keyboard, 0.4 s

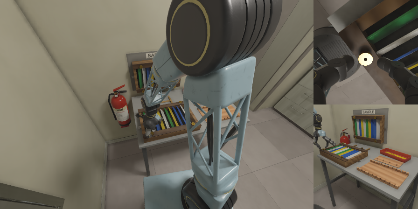R -35 697 442, 0 100 0, 36 0 93, 39, tips 0 -32 175, 30 122 159, 0 30 178, -30 122 159. Base. Camera 797, 0 70 71, 100 0 0

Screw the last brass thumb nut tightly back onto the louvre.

> r3 z10 thumb 0 -6 1 index 0 0 -1 middle 0 6 0
